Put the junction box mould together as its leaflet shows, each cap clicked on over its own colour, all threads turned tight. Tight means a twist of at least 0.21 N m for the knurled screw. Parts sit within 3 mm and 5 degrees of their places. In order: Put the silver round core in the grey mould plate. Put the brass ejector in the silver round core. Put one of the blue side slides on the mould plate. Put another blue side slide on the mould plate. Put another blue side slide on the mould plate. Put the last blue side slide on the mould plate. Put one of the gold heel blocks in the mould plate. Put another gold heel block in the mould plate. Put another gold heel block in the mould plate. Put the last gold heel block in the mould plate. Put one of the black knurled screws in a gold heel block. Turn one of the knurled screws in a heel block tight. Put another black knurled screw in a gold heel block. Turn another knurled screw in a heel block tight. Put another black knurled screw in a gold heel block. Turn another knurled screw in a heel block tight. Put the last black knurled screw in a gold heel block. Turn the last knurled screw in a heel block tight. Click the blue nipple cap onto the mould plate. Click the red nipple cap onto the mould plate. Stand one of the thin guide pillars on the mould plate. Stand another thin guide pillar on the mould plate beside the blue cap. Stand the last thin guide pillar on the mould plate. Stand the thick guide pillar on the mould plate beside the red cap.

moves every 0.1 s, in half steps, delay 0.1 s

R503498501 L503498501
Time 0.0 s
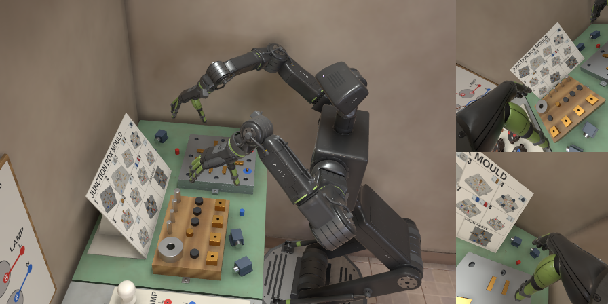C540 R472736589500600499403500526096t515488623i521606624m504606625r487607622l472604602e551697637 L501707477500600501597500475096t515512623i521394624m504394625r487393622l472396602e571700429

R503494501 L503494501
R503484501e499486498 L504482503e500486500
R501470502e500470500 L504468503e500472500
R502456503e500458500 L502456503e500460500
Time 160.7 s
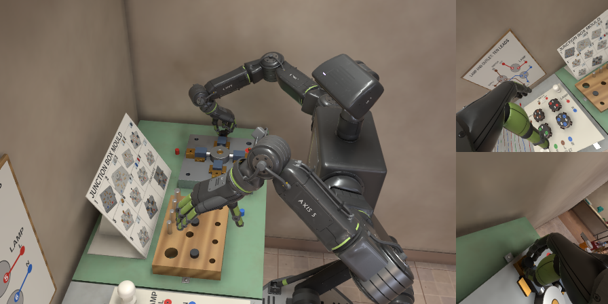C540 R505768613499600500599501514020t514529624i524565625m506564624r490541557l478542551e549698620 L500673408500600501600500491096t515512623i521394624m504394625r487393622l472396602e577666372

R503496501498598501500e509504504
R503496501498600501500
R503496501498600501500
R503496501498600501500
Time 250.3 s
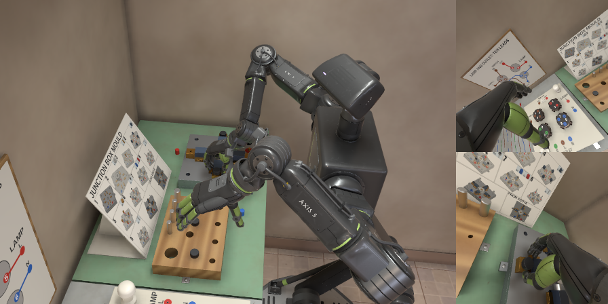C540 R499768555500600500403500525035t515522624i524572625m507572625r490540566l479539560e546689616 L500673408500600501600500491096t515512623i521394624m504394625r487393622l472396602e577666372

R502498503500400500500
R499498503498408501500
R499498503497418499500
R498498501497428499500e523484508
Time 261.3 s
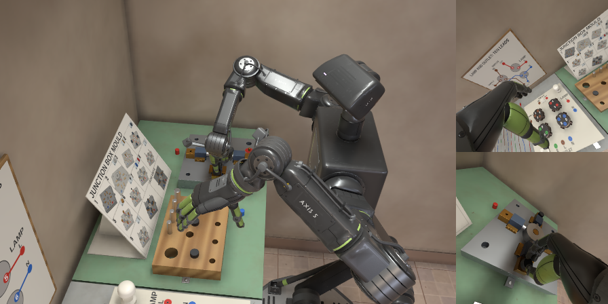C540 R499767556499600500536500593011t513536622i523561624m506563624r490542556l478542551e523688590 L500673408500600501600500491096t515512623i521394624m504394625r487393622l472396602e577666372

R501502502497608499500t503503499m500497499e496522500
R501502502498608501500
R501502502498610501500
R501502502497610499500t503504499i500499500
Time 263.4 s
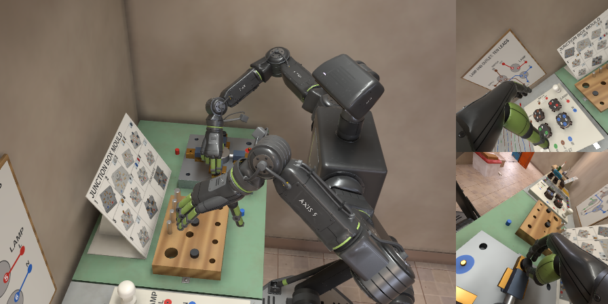C540 R499767556500600500490500400012t513535623i523562624m506563624r490543557l478541552e554694622 L500673408500600501600500491096t515512623i521394624m504394625r487393622l472396602e577666372

R503498501500494500500t502486502i501510501m500510501r500499505l500498504
R501498502498488501500t501485501
R500498500498478501500t500493500r500500502l500500502
R500498500500460500500t500498500r500500502
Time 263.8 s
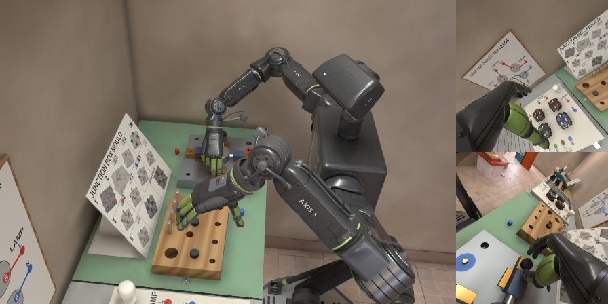C540 R500767556500600500495500400034t515522625i524572625m506572625r490541562l478539556e554694622 L500673408500600501600500491096t515512623i521394624m504394625r487393622l472396602e577666372

R500498500501438502500l501500502
R502498499500422500500t500501500r500500502
R502498499500416500500l500500502
R500498500500414500500
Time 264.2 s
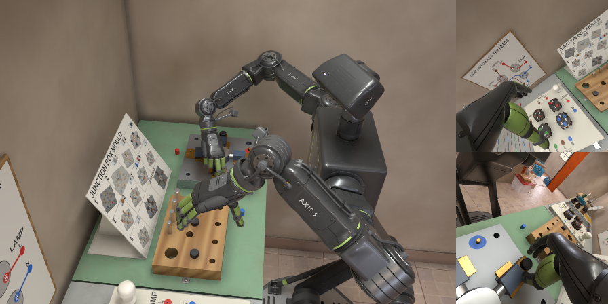C540 R500767556500600500537500407037t515520624i524572625m506573625r490541564l479539558e545695617 L500673408500600501600500491096t515512623i521394624m504394625r487393622l472396602e577666372

R501498502500416500500r500499501l500500501
R503498501503416501500
R503498501503416501500r500499501e453492449
R503498501500420500500
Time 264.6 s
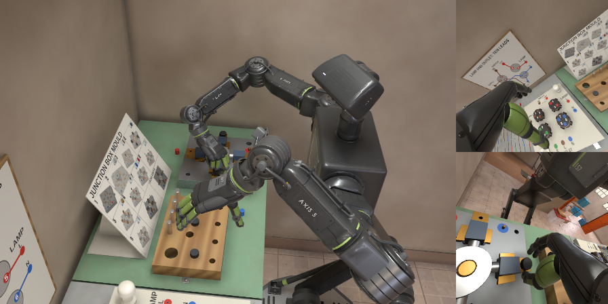C540 R499767556499600500585500447037t515521624i524572625m506573625r490541566l478539559e533696607 L500673408500600501600500491096t515512623i521394624m504394625r487393622l472396602e577666372

R501498502500432500500
R501500502502448499500
R501500502503466501500
R503500501501480502500
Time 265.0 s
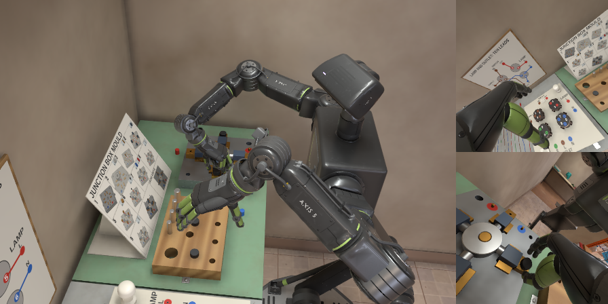C540 R499767556500600500600500498037t515521624i524572625m506573625r490540566l478539559e526695598 L500673408500600501600500491096t515512623i521394624m504394625r487393622l472396602e577666372

R504498503500490500500
R501498502500496500500
R501498502
hold
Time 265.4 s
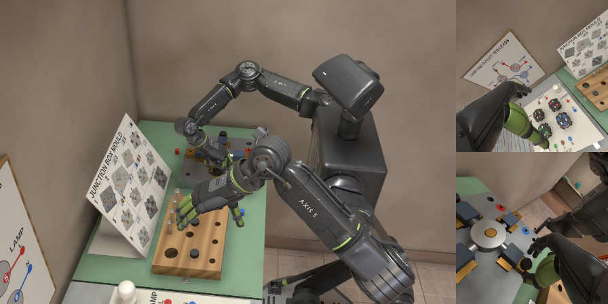C540 R499767556500600500600500505037t515521624i524572625m506573625r490540566l478539559e526695597 L500673408500600501600500491096t515512623i521394624m504394625r487393622l472396602e577666372

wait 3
R504508503
R504514503
R504512503
hold
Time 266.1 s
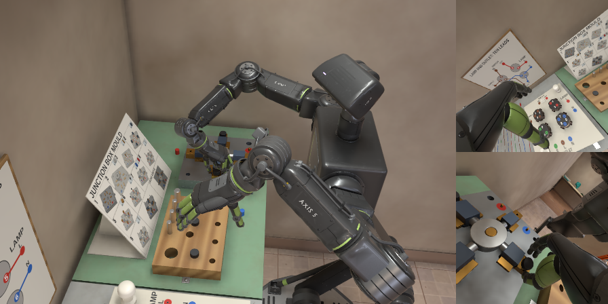C540 R500769556500600500600500505037t515521624i524572625m506573625r490540566l478539559e526696597 L500673408500600501600500491096t515512623i521394624m504394625r487393622l472396602e577666372

hold
hold
Rt500512500i500488500m500488500
R501498502
Rt500512500i500489500m500488500
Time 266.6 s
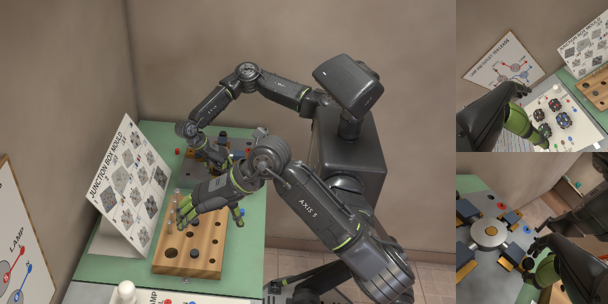C540 R500769556500600500600500505025t515526625i524566626m506567626r490540566l478539559e526696597 L500673408500600501600500491096t515512623i521394624m504394625r487393622l472396602e577666372

R501498502500502500500t500501499i499498499m500499499
Rt501513496i498493498m499494497r500500499l501500499
R501500502500502500500t502525491i497487495m499488494r500500497l501500497
R501498502500506500500t504533486i497482493m499484492
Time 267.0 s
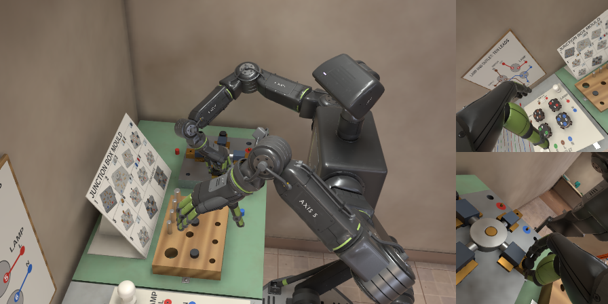C540 R500769556500600500600500504021t515528624i524564626m506564626r490540565l479539559e526696597 L500673408500600501600500491096t515512623i521394624m504394625r487393622l472396602e577666372

R503498501498512501500t504532487r500500497l501500497
R503498501498528501500t504532487m500484493r500500497
R503496501500546500500r500500497l500500498
R503496501500558500500t506532487r500500497l500500498
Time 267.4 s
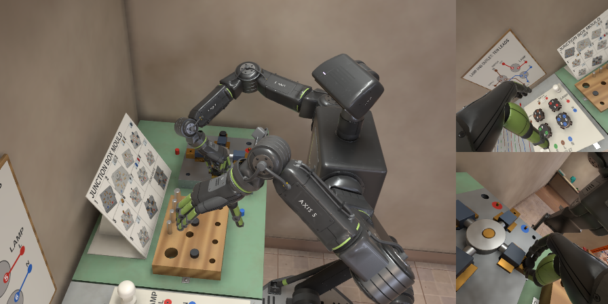C540 R500770556500600500599500489019t512529624i524562625m507564625r490540561l479539555e528697600 L500673408500600501600500491096t515512623i521394624m504394625r487393622l472396602e577666372

R502498499498564501500e529500534
R502498499498566501500t510532487m498482492r500501497l500501498
R502496499498564501500
R501496497498554501500t513532487i497485495l500501498
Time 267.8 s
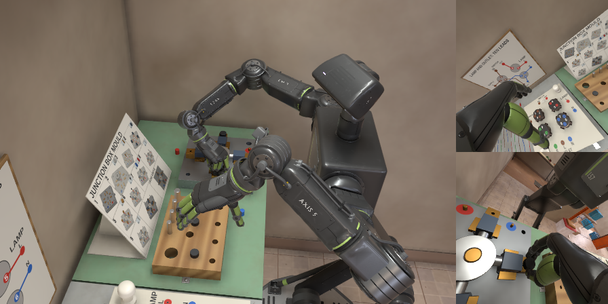C540 R500770556500600500584500445018t508529624i524561625m508565626r491540558l479540553e534697608 L500673408500600501600500491096t515512623i521394624m504394625r487393622l472396602e577666372

R499496498500540500500t515532487i497486495m498481491r499501499
R498496497500522500500t517532487l500501499
Rt519532487r499501499
hold
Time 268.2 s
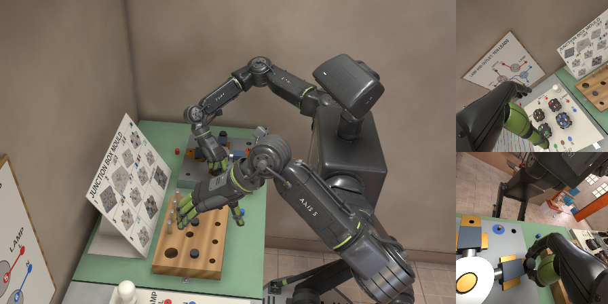C540 R500770556501600500569500427017t506530623i525560625m508565626r490541557l478541551e537698611 L500673408500600501600500491096t515512623i521394624m504394625r487393622l472396602e577666372

Rt520533486m497480491r500502499
Rt515525491i497490496m497485493r500501499
R499496498499500503500t506509498i499496499m499495498r500499500
Rt500499500i500501500m501501500
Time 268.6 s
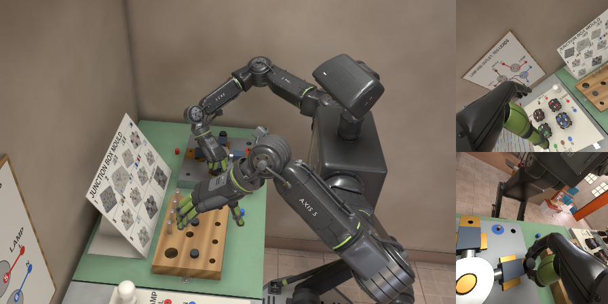C540 R500770556501600500569500427018t506530623i525560625m507565626r490543556l478541551e537698611 L500673408500600501600500491096t515512623i521394624m504394625r487393622l472396602e577666372

R499496498501498502500t500497500i500503500m501503500
R499498498501494502500t500495500i500505500m501505500
R500498500500486500500t505491500i500510499m500509499r500498502l500499504
R501498502500476500500t506494501i499511500m499505500r500499506l500499503
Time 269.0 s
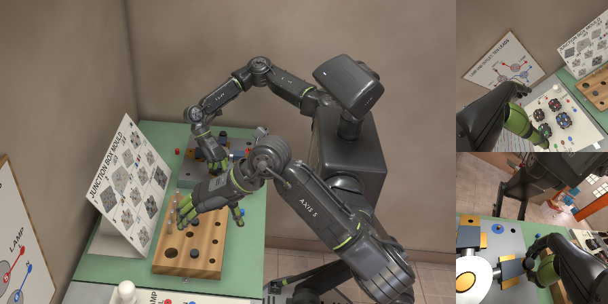C540 R499769556500600500571500430027t506525623i525565625m508569626r490541556l478541551e536698610 L500673408500600501600500491096t515512623i521394624m504394625r487393622l472396602e577666372

R503498501500462500500t506497501i499506500l501498506
R503498501500450500500t504500500i499501500m499499500r500500504l501499504
R503498501500436500500t503501500m499499500l501499504e468492463
R503500501500426500500r500500502l500500502
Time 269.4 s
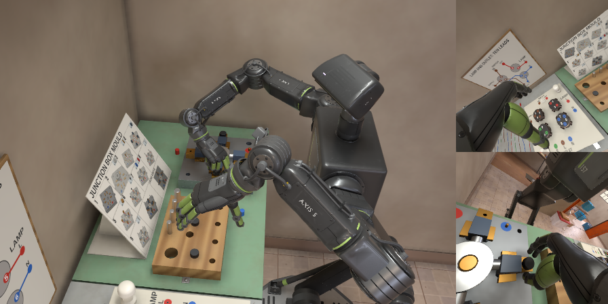C540 R499769556500600500586500450038t513521624i524573625m507573626r490540562l479539557e532698606 L500673408500600501600500491096t515512623i521394624m504394625r487393622l472396602e577666372

R501498502501426502500r500500502
R503500501501436502500r500500502l500500501
R503498501502462499500
Rr500501501
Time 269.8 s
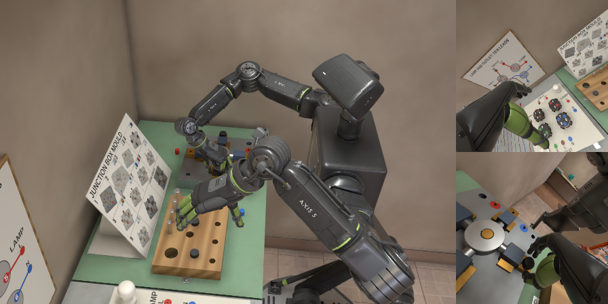C540 R499769556499600499600501500036t515521624i524573625m506573626r490540565l478539559e526696598 L499673408500600501600500491096t515512623i521394624m504394625r487393622l472396602e577666372

R502498503
hold
hold
hold
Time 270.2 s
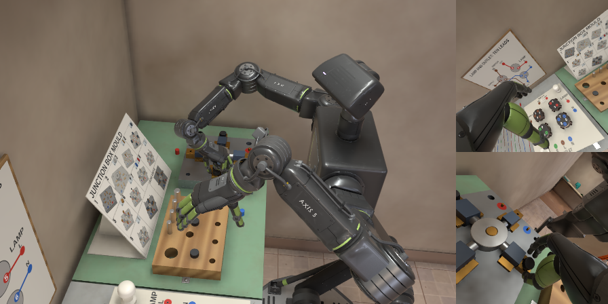C540 R500769556500600500600500505036t515521624i524573625m506573626r490540566l479539560e525696597 L500673408500600501600500491096t515512623i521394624m504394625r487393622l472396602e577666372

Rt500511500i500489500m500487499
hold
Rt500511500i499488500m500489500
R503498501498502501500t500501500i499500500m500499500
Rt501513496i499496498m499494497r500500499l500500499
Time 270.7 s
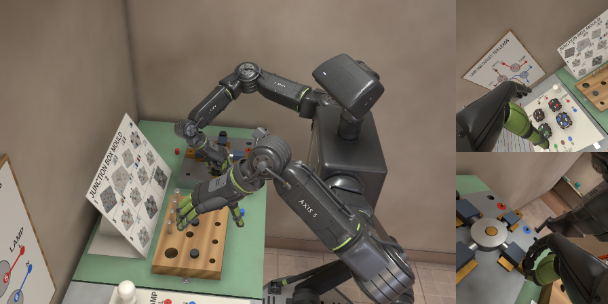C540 R500769556500600500600500505022t515527625i524564626m507564626r490540566l479539560e525696597 L500673408500600501600500491096t515512623i521394624m504394625r487393622l472396602e577666372

R501500502500502500500t503525491i498490496m499488494r500500497l501500497
R501500502500506500500t504533486i498485495m499484492
R503498501500512500500i498485495r500500497l501501497
R503498501500528500500t504532487i498484495m499483492r500500497l501500497
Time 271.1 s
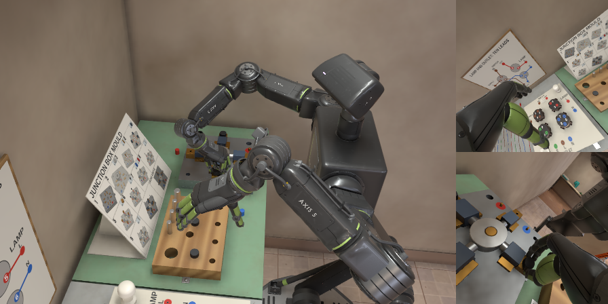C540 R499769556500600500600500501019t514529624i524564625m506564625r490540563l479539557e526697598 L499673408500600501600500491096t515512623i521394624m504394625r487393622l472396602e577666372

R503498501500546500500l500500498
R503498501498560501500r500500497l500500498
R503498501498564501500e529496534
R502498499498566501500t511532487i496487495m500482492r500501497l500501498
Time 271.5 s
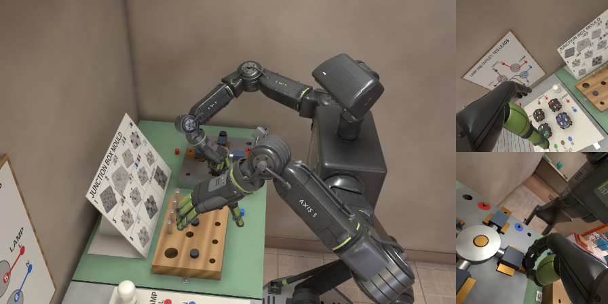C540 R500769556500600500594500466017t508530624i525561625m505564625r490540560l479540554e531697604 L500673408500600501600500491096t515512623i521394624m504394625r487393622l472396602e577666372

R501498497500564500500
R500498496498554501500t518531487l500501498
R498496497499540503500t521532487m499481491r500501499
R498496497499522503500
